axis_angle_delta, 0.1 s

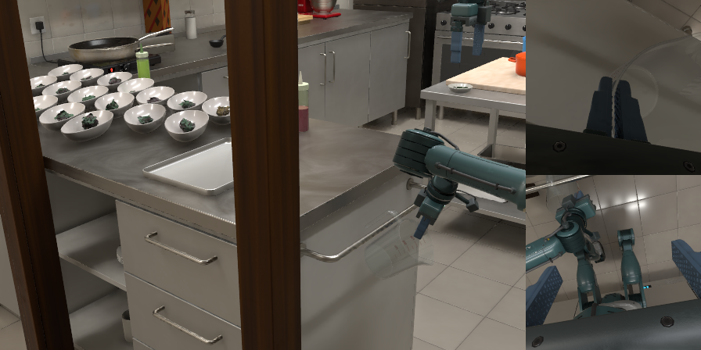R 440 -130 1208, 0 0 -100, 0 -100 0, 110. L 478 -20 762, 36 -3 -93, -19 98 -10, 5. Camera -188 1338 1489, 62 -70 -36, -76 -65 -3

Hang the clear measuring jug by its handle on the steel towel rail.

right position: 0.0 0.0 0.0
left position: 0.0 0.1 -0.4; rotation: 0.82 -0.57 -0.06 0.2; gripper: 0.0
